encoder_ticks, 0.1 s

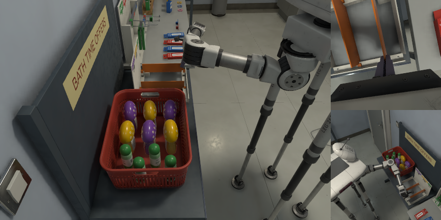R joints 29 97 101 95 103 84 -106, 443 -549 90, 32 -12 -94, -34 -94 0, 3. Torso joints 650. Base. Camera 908 552 839, -22 -70 -68, -95 33 -2
2383,3149,3195,3124,3225,3000,840,3,650,0,0,2048

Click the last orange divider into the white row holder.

2383,3147,3197,3124,3228,2998,839,0,650,0,0,2048
